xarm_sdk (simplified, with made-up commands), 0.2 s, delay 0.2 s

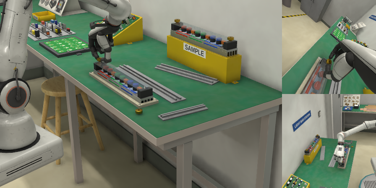R 571 136 60, 3 3 -100, 18 98 4, 15, tips 24 41 154, 24 92 156, 9 62 105, -14 57 94, -30 56 84. Base. Camera -588 -1281 688, 64 66 -39, 71 -71 -3
arm.set_servo_cartesian([570.9, 135.7, 60.1, 177.8, 1.3, 169.7])
arm.set_gripper_position(91)
arm.move_thumb(24.1, 41.1, 154.4)
arm.move_index(24.3, 92.3, 156.5)
arm.move_middle(8.9, 61.6, 105.2)
arm.move_ring(-13.9, 57.1, 93.5)
arm.move_little(-29.9, 55.8, 84.3)
base.move(0.0, 0.0, 0.0)

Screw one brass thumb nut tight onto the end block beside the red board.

arm.set_servo_cartesian([569.1, 137.4, 58.5, 177.7, 0.3, 209.0])
arm.move_thumb(24.3, 40.5, 154.2)
arm.move_index(24.2, 91.7, 156.3)
arm.move_middle(8.8, 62.0, 105.0)
arm.move_ring(-14.0, 57.2, 92.7)
arm.move_little(-30.3, 55.9, 83.9)
base.move(0.0, -0.2, 0.0)
